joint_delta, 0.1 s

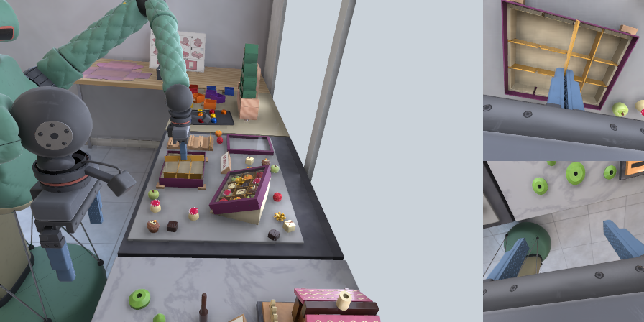R joints 9 110 5 116 114 -94 26, 545 -563 1052, 0 0 -100, 0 -100 0, 110. L joints 131 21 -127 116 -64 58 76, 647 -5 900, 7 0 -100, 0 -100 0, 2. Torso joints 477. Base. Camera 745 -923 1428, 10 86 -50, 99 -6 9

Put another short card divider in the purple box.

L498499498501497497502498 B500500500
